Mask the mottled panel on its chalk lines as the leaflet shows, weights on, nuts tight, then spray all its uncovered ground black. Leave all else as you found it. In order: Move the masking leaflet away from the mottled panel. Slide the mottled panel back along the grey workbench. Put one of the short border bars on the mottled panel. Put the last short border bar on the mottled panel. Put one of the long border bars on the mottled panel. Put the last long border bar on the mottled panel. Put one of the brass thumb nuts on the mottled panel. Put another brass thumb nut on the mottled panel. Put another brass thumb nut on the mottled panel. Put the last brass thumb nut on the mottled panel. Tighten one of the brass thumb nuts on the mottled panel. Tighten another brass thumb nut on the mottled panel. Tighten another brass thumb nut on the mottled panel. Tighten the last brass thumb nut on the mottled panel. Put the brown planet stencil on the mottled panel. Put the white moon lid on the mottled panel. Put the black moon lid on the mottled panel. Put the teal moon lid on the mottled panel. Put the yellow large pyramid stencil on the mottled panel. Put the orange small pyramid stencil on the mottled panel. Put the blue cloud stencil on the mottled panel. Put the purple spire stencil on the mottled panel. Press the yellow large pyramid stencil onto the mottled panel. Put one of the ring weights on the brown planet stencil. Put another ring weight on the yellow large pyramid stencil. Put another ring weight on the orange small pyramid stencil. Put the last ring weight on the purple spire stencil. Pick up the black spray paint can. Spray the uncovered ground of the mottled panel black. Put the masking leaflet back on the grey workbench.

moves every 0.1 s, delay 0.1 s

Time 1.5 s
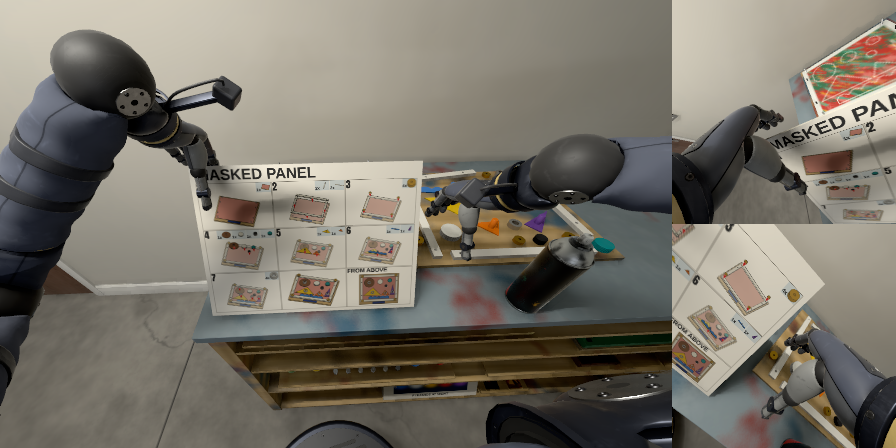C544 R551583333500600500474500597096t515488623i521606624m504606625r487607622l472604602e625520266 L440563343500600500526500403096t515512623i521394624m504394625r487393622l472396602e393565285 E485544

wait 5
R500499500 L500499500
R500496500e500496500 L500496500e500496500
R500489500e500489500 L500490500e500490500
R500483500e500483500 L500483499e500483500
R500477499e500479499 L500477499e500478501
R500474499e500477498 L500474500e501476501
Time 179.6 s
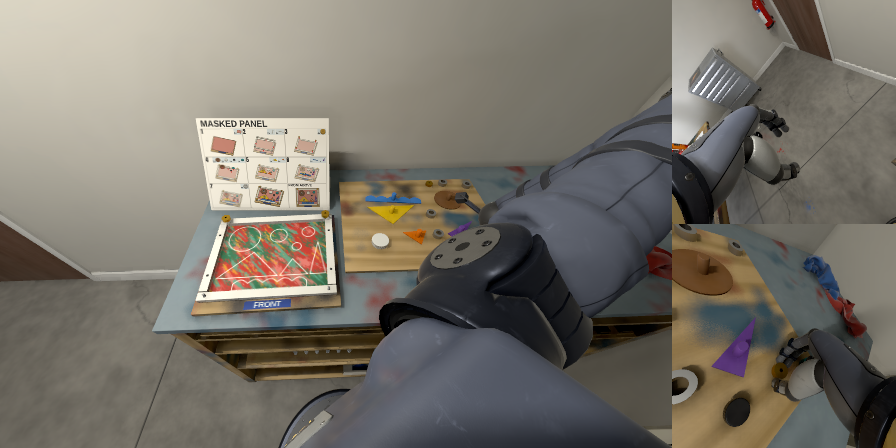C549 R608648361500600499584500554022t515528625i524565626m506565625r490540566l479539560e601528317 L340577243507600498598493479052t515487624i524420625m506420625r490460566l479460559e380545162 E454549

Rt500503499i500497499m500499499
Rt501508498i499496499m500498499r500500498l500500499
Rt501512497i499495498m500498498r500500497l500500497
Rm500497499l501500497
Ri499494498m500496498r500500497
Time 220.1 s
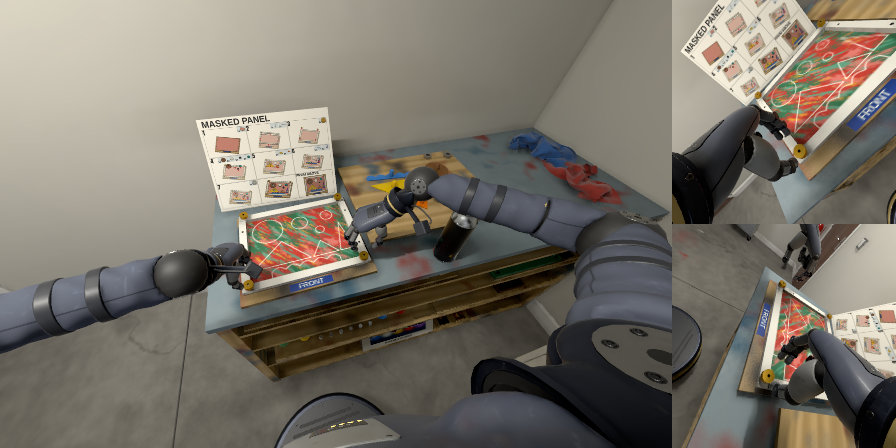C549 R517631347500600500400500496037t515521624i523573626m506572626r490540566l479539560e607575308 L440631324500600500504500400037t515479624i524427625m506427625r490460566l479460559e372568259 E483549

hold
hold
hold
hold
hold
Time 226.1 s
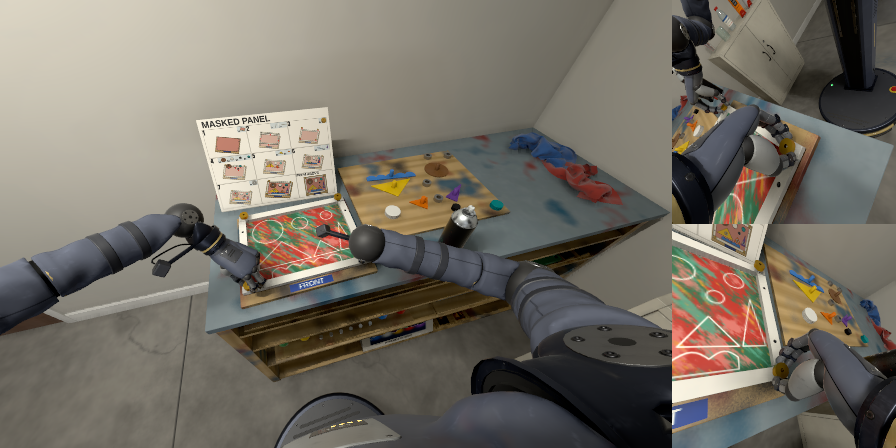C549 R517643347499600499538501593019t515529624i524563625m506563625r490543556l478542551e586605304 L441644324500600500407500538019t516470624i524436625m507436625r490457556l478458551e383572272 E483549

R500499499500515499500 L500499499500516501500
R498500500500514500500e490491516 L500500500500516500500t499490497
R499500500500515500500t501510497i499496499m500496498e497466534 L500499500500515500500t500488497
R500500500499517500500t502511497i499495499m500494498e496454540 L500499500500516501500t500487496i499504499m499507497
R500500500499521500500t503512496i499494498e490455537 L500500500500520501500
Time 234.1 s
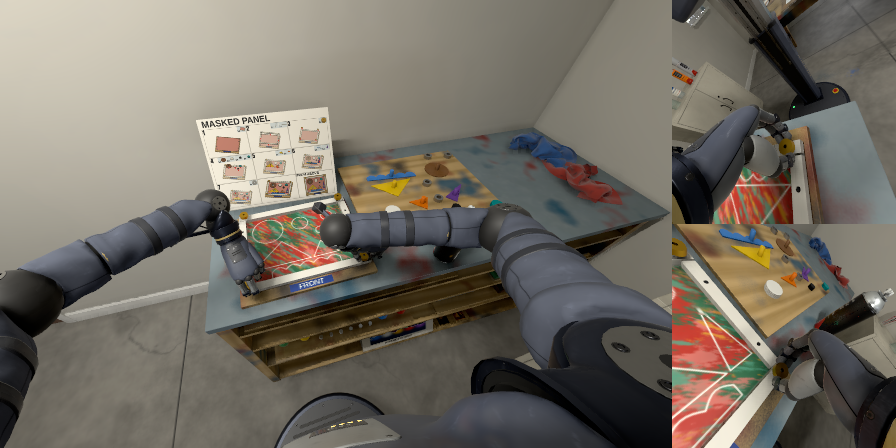C549 R517643347500600500581500558019t515530624i524564625m506564625r490543556l478542551e575585323 L441644324500600500441500581019t514470624i523436624m506436624r490457556l478458551e394575280 E483549

Lt501477492i499509497m500510496
Rt500507499i499499500m500496499 Lt500487496i499505498m500505498
R501499500500499501500t500501500i499500500m500499500e500493503 L501499499500499500500t500499500i499500500m500500499
Rt500499500i500501500m500501500e501491504 Lt500502500i500498500m500498500
R501500499500500500500t500498500i500503500m500503500 Lt500503500i500497500m500497500
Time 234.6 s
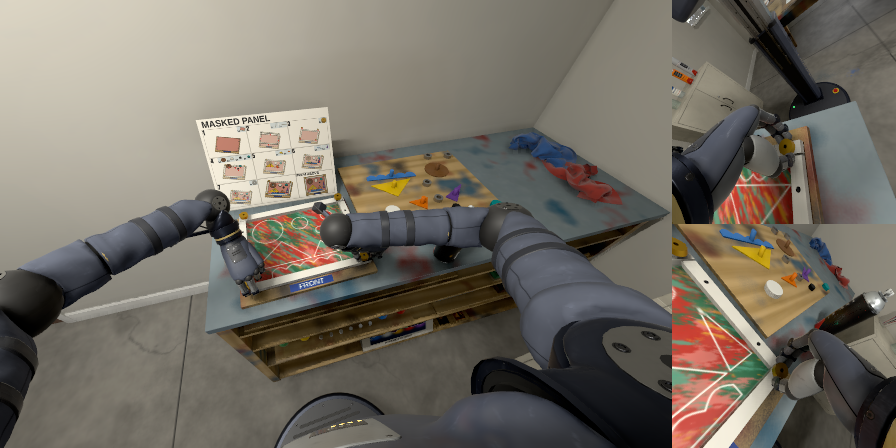C549 R517643347500600500581500559020t516529625i524564625m507564626r490543556l478542551e576584324 L441644324500600500441500581020t514471624i523436624m506436625r490457556l478458551e393575280 E483549

R501500499500496500500t500497500i501504500m500504500e501494502 L501499499500496500500t500503499i500496500m500496500
R500500500500487500500t500494499i500506500m500506499r500499502l500499501e508490501 L500499500500487500500t500503499m500496500
R500499500500475500500i500504500r500498504l500499504 L499500500500475500500t500502500
R500500499500462500500t500497500m500503500r501497505l500499503 L500500499500462500500i500499500m500497500r500501502l500501501e476501478
R500499500500454500500i500501500r500499506l501499505 L500500499500454500500t501501501i500498501r500501504l500501503
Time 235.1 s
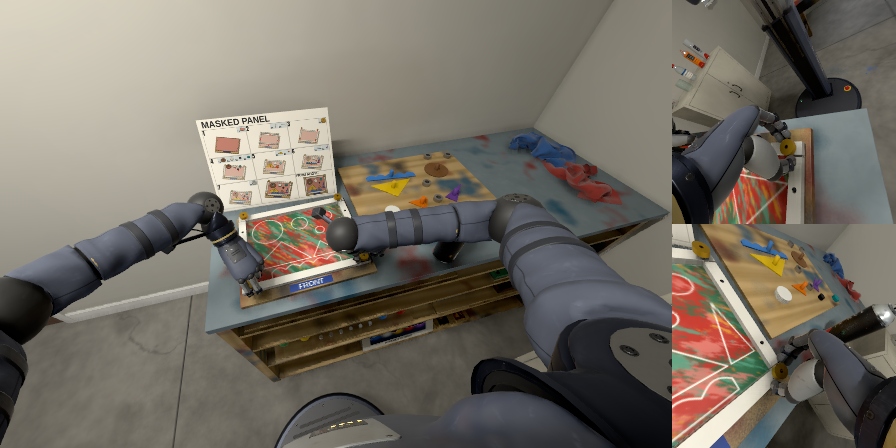C549 R517644347500600500567500574032t516523624i524570625m507570625r490542558l478541552e579580324 L441644324500600500426500567029t514476623i523432625m506431625r490457556l478458551e390576277 E483549

R500499499500452500500t499500500r500500504 L500500499500452500500t501501501m500498501
R500499499500452501500r500501503l500500503 L500500499500452500500i500498501r500501506l501502506e473497466
R500500500500452501500r500500502l500500502 L500499500500452500500l501500503
R500499500500454501500r500500502 L500499500501454499500r500499503l500499503
R500500500500459501500 L500500499501459499500r500500502l500500502
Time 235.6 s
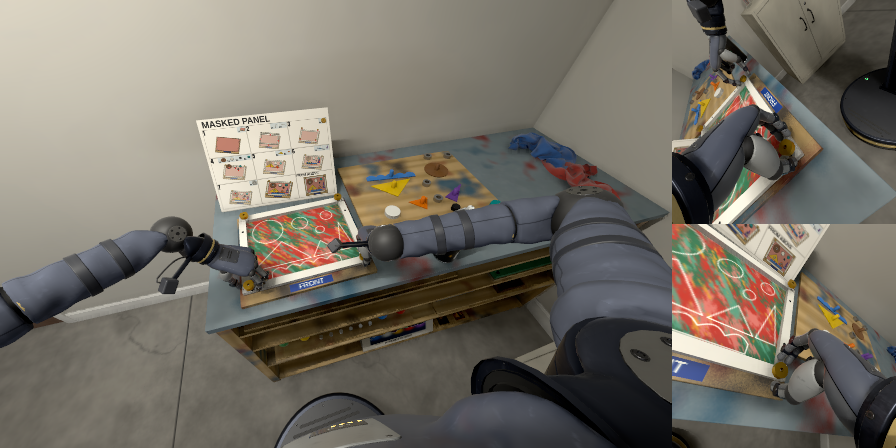C549 R517643348501600499484501599034t515522624i524571625m507572626r490541564l478540558e598570317 L441644324499600499401498484033t515477625i523429626m506429626r490459563l478461557e375574261 E483549

R500499501500463501500r500499501l501500501 L500500499501463500500r500500502l501501503e491503481
R500500500500465501500e510481495 L501500500500465500500r500501502l501501502e496518479
R500500500500466501500 L501500500500466499500e501530478
R500500501499467500500l500499501 L500500500501467500500r500501501e506536479
R500499501499471500500 L499500501501471500500e510535484
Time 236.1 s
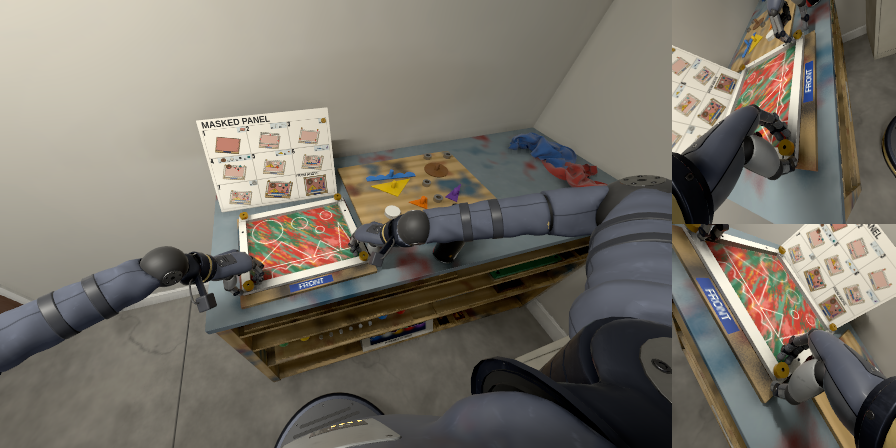C549 R517644347501600500423501564034t515522624i524571625m507572626r490540566l479540559e606560313 L441643324500600499435499424034t515477625i523429626m506429626r490459566l479461560e371580249 E483549

R500498501500476501500 L499500501500475500500
R500500501500479501500e493487507 L500500500500478501500
R500500502500480500500e496503503 L500500500500479501500
R500500500500479500500t500505500i500496500m500494499 L501500500500479500500t500494500i500507500m500506500
R500500499500477500500 L500501500500478500500
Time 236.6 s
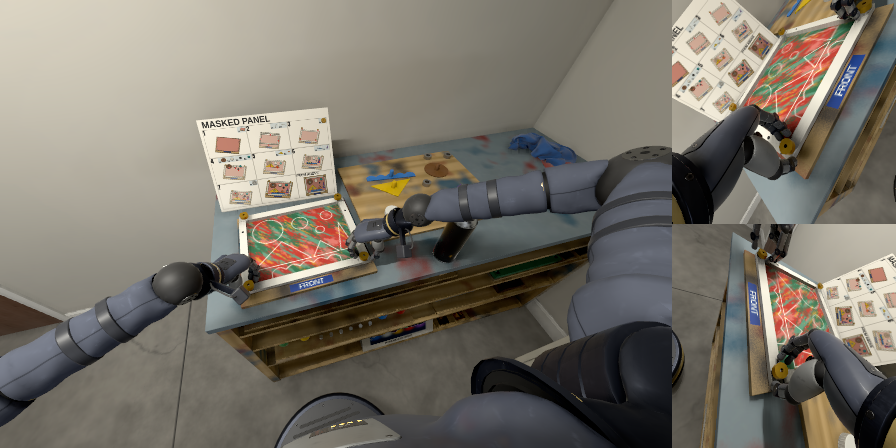C549 R517643348501600500403501524034t515522624i524571625m507572626r490540566l479539560e603553317 L441643324500600500477500403034t515477625i523429626m506429626r490460566l479461560e376592245 E483549

R500499500500479500500i500496500m500495500 L500500500500480500500t500494500i500507500m500506500
R499500499500487500500t500504500i500496500m500496500 L500500499499488501500t500498499i500503499m500502499
Rt500504500i500496500 L500500499499496501500t501492498i500505498m500504498r500500498l500500499
Rt500502500i500499500m500499500 Lt502485495i499509497m500507497r500500497l500500497
R501499500500504500500t501512497i499496499m499495498r500501499l500501498 L500500499500504500500t502481494i499510497m500508497l501500497
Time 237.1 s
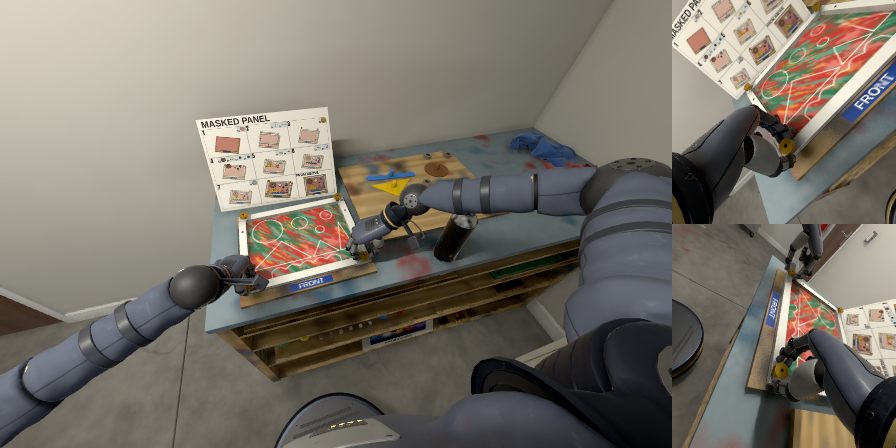C549 R517643347501600500400501495022t515527624i524565625m507564625r490540566l479539560e601557317 L441643324500600499505499400021t514471624i524436626m506435625r490460566l479461560e380598246 E483549

R501500500500513500500t502523492i498491497m499489495r500500497l501500497 L500500500500513500500i498511497m500508497r500500497
R500500500500520500500t503524491i498489496m499488494l501500497 L500500500500520500500t503482495i498512497m499509497r500500497l501499498
R500499500500522500500t502522492m500487495r500500497l501501497 L501499500500523500500i498511497m499508497l501500498
R500499500500523500500t501513496i499493498m500491497r500500497l501501497e504493497 L501500500500523499500t502484495m500507498r500500497l500500498
R500499500500523500500r500500497 L500500500500522499500t502486496i499509497m500506498l500500498
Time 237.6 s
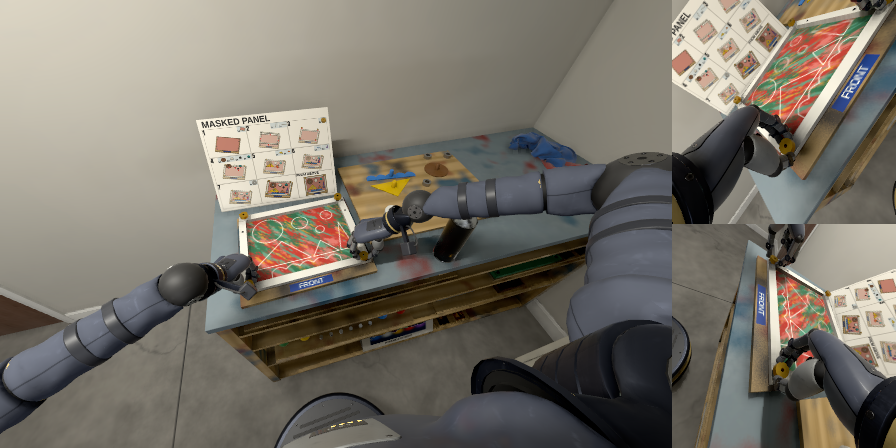C549 R517643348501600500402501521018t515531624i523563625m506564625r490540563l479539556e603554317 L441643324499600499479499402018t515470624i524436626m506437625r490460561l479460555e377593245 E483549

R500500499500523500500t501512497i499495499r500500497l500500498 L501500499500523500500t501487496i499508497m500504498r500499497l500500498
R501500499500527500500t501512497m500492498r500501497l500500498 L502500499500527500500t501489497i499507498l500499498e492480507
R501500500500531500500t501513496m500492497l500500498 L501500499500531500500t501490497m500503499r500499498l500499498
R501500500501534500500t502514496i500494499m500491497r500501498l500501498 L501500500500533499500t502489497r500499498
R501500500501537500500t502515496i499493498 L501500500500536499500t502488497i499508498m501504499l500499499
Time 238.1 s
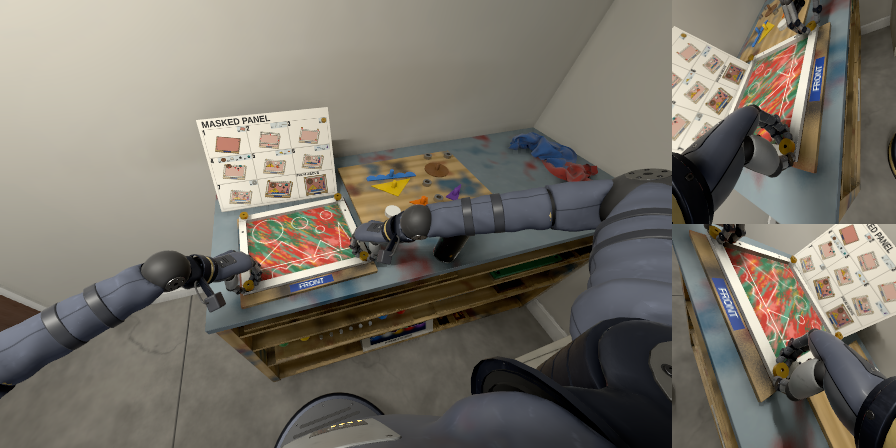C549 R517643347501600499423501564019t514530624i523563625m506564625r490541558l479540553e606560313 L441643324499600500435499424019t514470624i524436625m506436625r490459558l478460552e373584247 E483549

R501500501500539500500t501512497i499494498m499491497r499501498 L501500500500539500500r500499499l500499499
R501500501500542500500l500501499e479517513 L501500499500542500500i499507498r500498499
R501500500500546500500t501509497i499496499m499493497r500501499 L501500499500546500500t501488497m500503499
R501500500500548500500t500508498i500497499m500494498r500502499 L501500499500548500500
R501500500500548499500t500509497e462521518 L501500499500548500500t501489497i499506498
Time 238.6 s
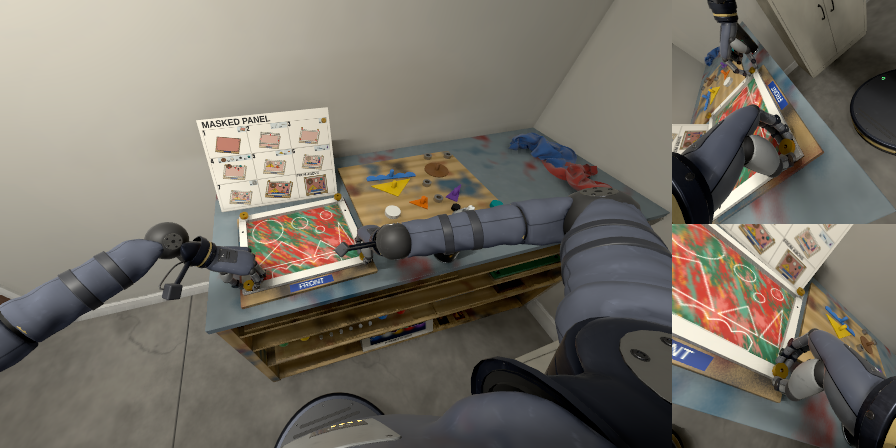C549 R517643347499600499489501599019t515529624i523563625m506564625r490542556l478542551e598571317 L441644324499600500401499489019t515471624i524437625m506437625r490457556l478458551e377582258 E483549

R501499500500548499500t500509498m500495498 L501500499500548500500t501490497
R501499500500548499500t500510497i499497499m500494497 L501500499499548500500m500502499
R501500499500542499500t501513497i499496499m500493497e468517507 L501499499499542501500t501489497e526489532
R501500499500532499500t501510498i499498500m500495498 L501499499500533501500t502487497m500502499
R501499499500519499500m499494498e486501505 L501499499500520501500t501485496i499507498m500503499
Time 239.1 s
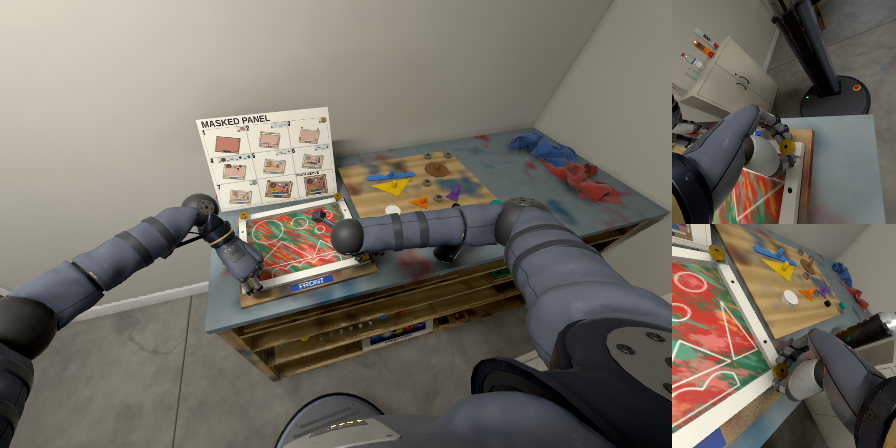C549 R517643347499600500570501572019t514529624i524563625m507563625r490543556l478542551e579582323 L441643324500600500428500569020t515472624i524437625m506437625r490457556l478458551e391580276 E483549

R501499499500508500500t501511497 L501499499500508501500t501484496m500504499
Rt501510498
Rt501509498m500495498 Lt500485496m500503499
Lt500487496m500502499
Lt500488497i498506498
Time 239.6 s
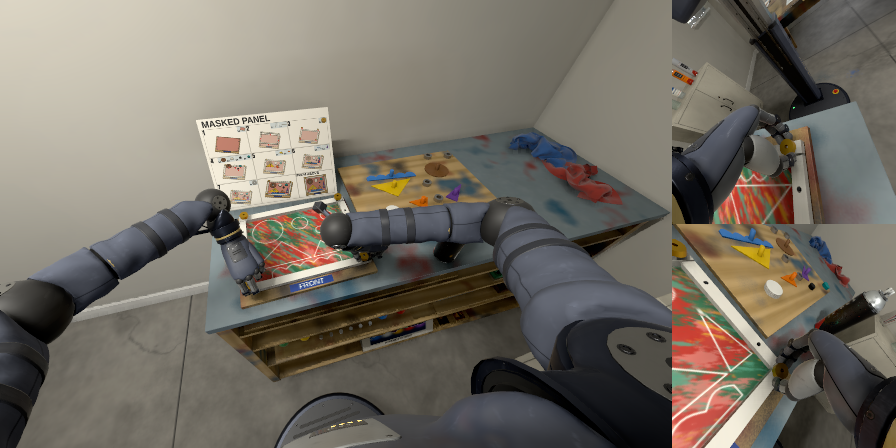C549 R517643347499600500581501558019t515529624i523563625m506564625r490543556l478542551e575583325 L441643324500600500442500581019t516471624i524437625m506437625r490457556l478458551e395579279 E483549

Rt500506499m500496499 Lt500492498i499504499m500501499
R501499499500499500500t500501500i500499500m500499500 Lt500498500i500501500m500501500
Rt500499500i500501500m500501500 L501500499500499500500t500501500i501499500m500499500
R501500499t500498500i500503500m500503500 Lt500502500i500498500m500498500
R501500499500498500500t500497500i500504500m500504500 L500500499501497500500t500503500i500496500m500496500
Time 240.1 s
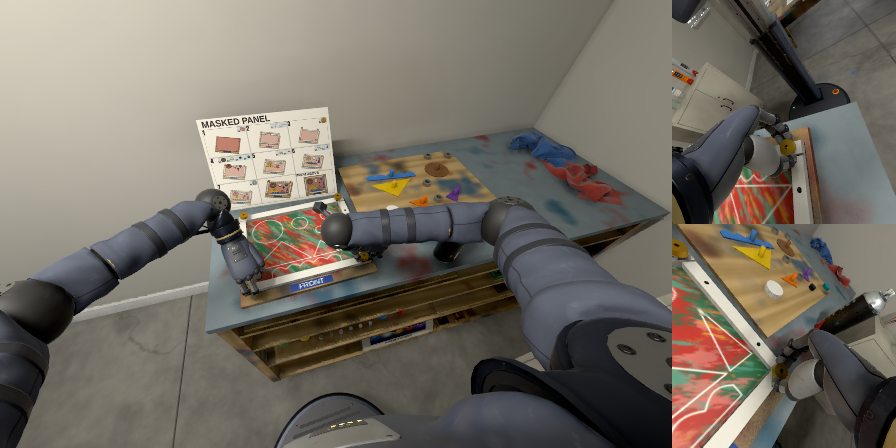C549 R517643347499600500581500559022t515527625i524564625m506564626r490543556l478542551e575583325 L441643324500600500441500581022t516473625i524436626m506437625r490457556l478458551e394579279 E483549

R500500499500489500500t500495500i500506500m500506500r500499501l500500501 L500500499501489501500t500504499i500494500m500494500r500500501l500500501
R499500500500477500500i500505500r500498504l500498504 L499500500500477501500t500504500i500494500m500494501r500502504l500501504e485500487
R500499500500464500500l500499503 L499500500500464500500r500501503l500501503
R500499500500455500500r500498506l501498505e534480492 L500500499500455499500t500501500r500502506l501502505
R500499499500452500500i500501500r500500504l500500503 L500500499500452500500m500499500r500501504l500500503
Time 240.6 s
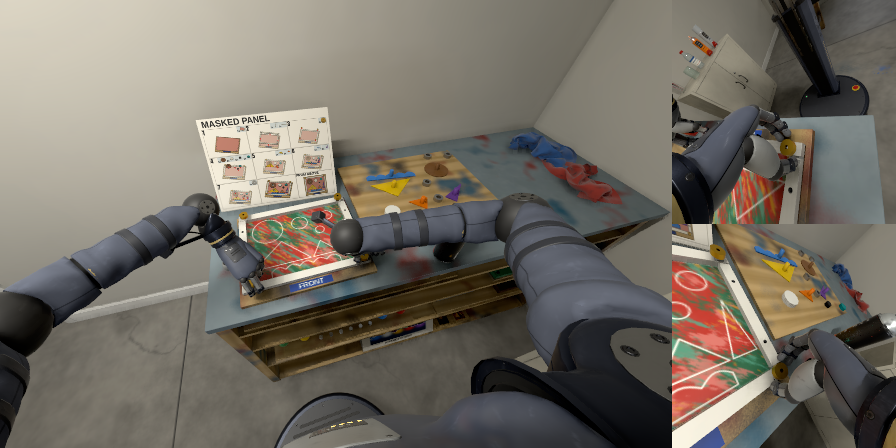C549 R517643347500600499557501582033t515522625i524570625m506571625r490541559l478540554e582579324 L441643324499600500418499557034t515478624i524429625m506429625r490458559l478459554e388580273 E483549

R500500499500452500500r500500504l500500503e538479485 L499499500501452500500t500499500r499500504l500500503
R500500500500452501500r500500502l500500502 L500500500501452500500r500500502l500500502
R500499500500453501500t500501500r500500502e533478482 L500500500501452499500r500500502e478494469
R501499500500456501500r500500502l501500501 L500500500501455499500r500500502
R500499500500459501500l501500501 L500499499501459499500r500500502l501500501e490503477
